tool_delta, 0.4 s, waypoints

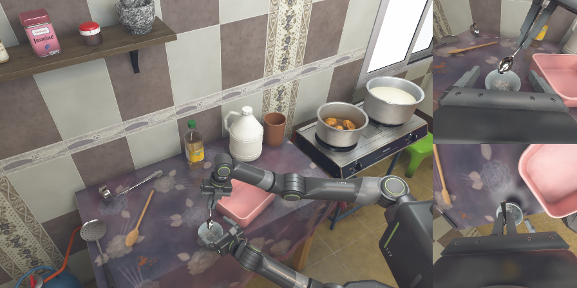R -53 1013 775, -24 97 -10, 96 26 15, 6. L -44 1061 702, -61 28 75, 78 0 63, 110. Camera 1165, -2 67 75, 100 3 0

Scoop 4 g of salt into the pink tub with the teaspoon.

R500500500500500500499 L481499513
